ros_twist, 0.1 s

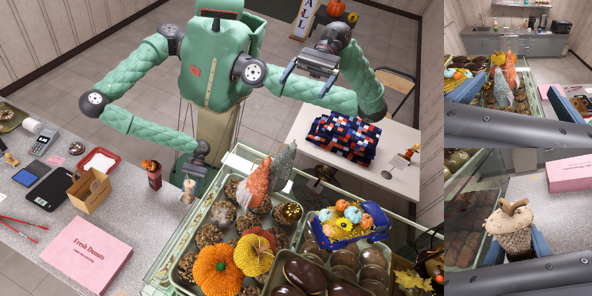R 616 211 166, 84 19 -50, 22 -98 -1, 39. L 523 499 840, 93 -12 -35, -19 -97 -16, 110. Camera 1230 536 1313, -62 -20 -76, -45 89 12

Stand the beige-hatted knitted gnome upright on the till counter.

right_twist: {linear: {x: -0.041, y: 0.001, z: -0.111}, angular: {x: 0.00, y: 0.00, z: -0.08}}
right_gripper: {position: 0.037}
left_twist: {linear: {x: 0.000, y: 0.001, z: 0.000}, angular: {x: 0.00, y: 0.00, z: 0.00}}
left_gripper: {position: 0.110}
